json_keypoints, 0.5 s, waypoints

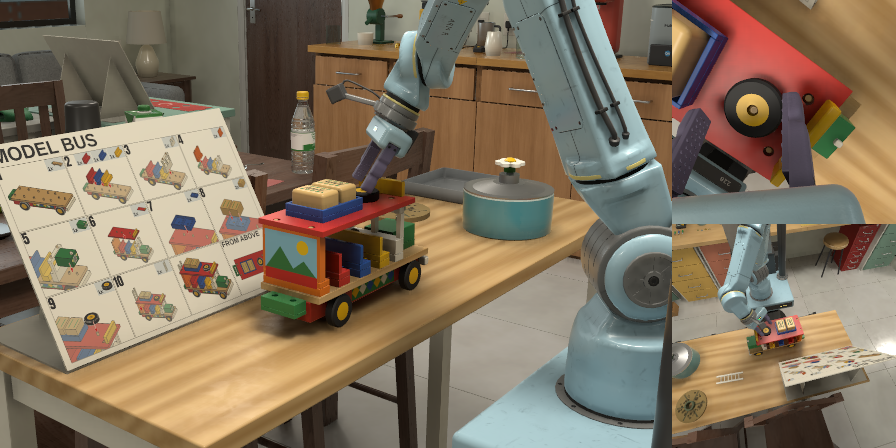R 498 -37 187, 35 35 -87, 73 -68 2, 59. Camera -273 1010 485, 59 -76 -28, -79 -62 0
{"arm": {"points": [456.0, -79.7, 291.0, 469.1, -10.1, 186.3, 526.9, -64.2, 187.6]}}

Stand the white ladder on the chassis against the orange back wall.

{"arm": {"points": [447.6, -110.5, 308.5, 444.8, -53.9, 194.3, 525.6, -76.7, 213.5]}}
